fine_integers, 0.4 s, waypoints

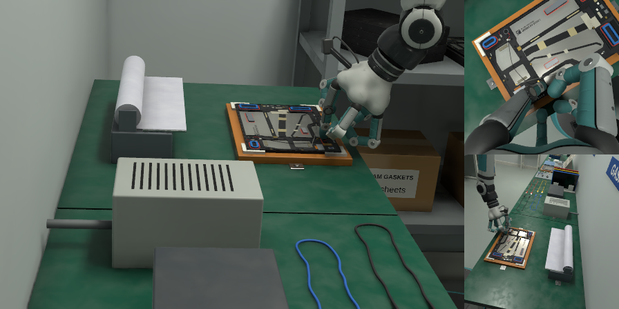R 392 215 32, 51 -17 -84, -85 -25 -47, 21, tips 0 1 146, 26 -8 108, 16 22 108, -15 22 108, -26 -8 108. Base. Camera 503 1506 488, 4 -93 -37, -100 -6 6
39167,21520,3212,-22044,17874,-7818,2096,0,124,14609,2574,-830,10798,1587,2213,10822,-1546,2211,10823,-2562,-803,10824,0,0,0

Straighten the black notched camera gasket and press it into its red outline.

39166,21552,3440,-22064,17888,-7795,2182,0,165,14528,2586,-831,10790,1589,2225,10814,-1548,2223,10815,-2572,-811,10816,0,-2,0
